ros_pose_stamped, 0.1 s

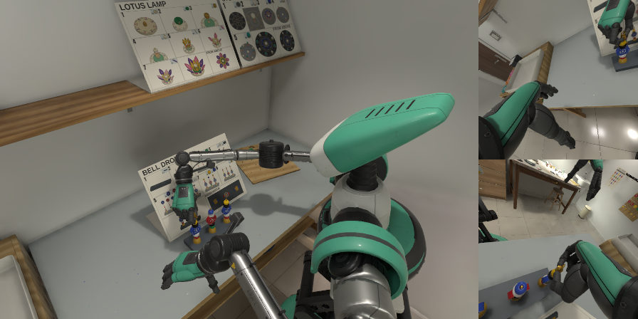R 553 27 136, -16 -3 -99, -29 96 2, 3, tips 18 33 106, 19 57 107, 6 45 62, -10 43 56, -22 42 51. L 415 299 231, -1 0 -100, -100 0 1, 96, tips 15 12 123, 21 -106 124, 4 -106 125, -13 -107 122, -28 -104 102. Base. Camera 180 654 883, 26 -78 -56, -95 -31 0
right_pose: {position: {x: 0.5532, y: 0.0267, z: 0.1360}, orientation: {x: 0.147, y: -0.986, z: 0.001, w: 0.081}}
right_gripper: {position: 0.0026}
right_thumb: {thumb_x: 0.0183, thumb_y: 0.0334, thumb_z: 0.1064}
right_index: {index_x: 0.0185, index_y: 0.0572, index_z: 0.1070}
right_middle: {middle_x: 0.0064, middle_y: 0.0447, middle_z: 0.0623}
right_ring: {ring_x: -0.0100, ring_y: 0.0434, ring_z: 0.0556}
right_little: {little_x: -0.0220, little_y: 0.0421, little_z: 0.0508}
left_pose: {position: {x: 0.4152, y: 0.2989, z: 0.2310}, orientation: {x: 0.707, y: -0.707, z: -0.004, w: 0.001}}
left_gripper: {position: 0.0960}
left_thumb: {thumb_x: 0.0151, thumb_y: 0.0120, thumb_z: 0.1231}
left_index: {index_x: 0.0211, index_y: -0.1057, index_z: 0.1242}
left_middle: {middle_x: 0.0040, middle_y: -0.1062, middle_z: 0.1253}
left_ring: {ring_x: -0.0125, ring_y: -0.1069, ring_z: 0.1216}
left_little: {little_x: -0.0281, little_y: -0.1044, little_z: 0.1022}
base: {forward: 0.0000, left: 0.0000, turn_left: 0.000}

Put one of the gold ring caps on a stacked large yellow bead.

right_pose: {position: {x: 0.5531, y: 0.0266, z: 0.1363}, orientation: {x: 0.147, y: -0.986, z: 0.001, w: 0.081}}
right_gripper: {position: 0.0000}
right_thumb: {thumb_x: 0.0183, thumb_y: 0.0374, thumb_z: 0.1045}
right_index: {index_x: 0.0192, index_y: 0.0515, index_z: 0.1037}
right_middle: {middle_x: 0.0065, middle_y: 0.0448, middle_z: 0.0622}
right_ring: {ring_x: -0.0102, ring_y: 0.0437, ring_z: 0.0554}
right_little: {little_x: -0.0216, little_y: 0.0421, little_z: 0.0508}
left_pose: {position: {x: 0.4150, y: 0.2988, z: 0.2313}, orientation: {x: 0.707, y: -0.707, z: -0.004, w: 0.001}}
